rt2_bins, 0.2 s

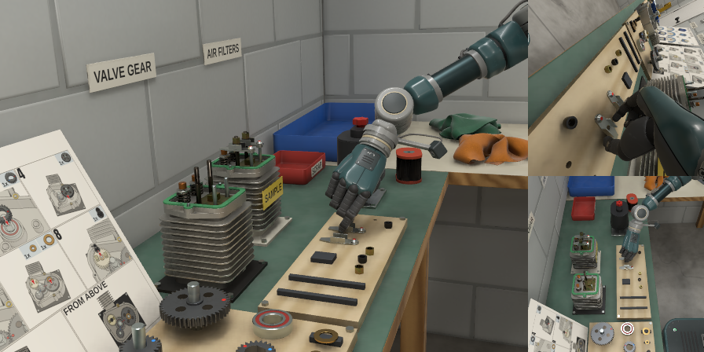R 449 -249 852, 40 1 -92, -2 100 0, 16, tips 15 25 124, 15 68 126, 6 43 74, -10 40 66, -22 39 60. Base. Camera 176 746 1240, 38 -88 -28, -92 -39 -5

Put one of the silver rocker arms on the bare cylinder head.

0 128 128 128 128 128 128 217 128 130 128 128 126 128 128 128 128 128 128 128 128 128 128 128 128 128
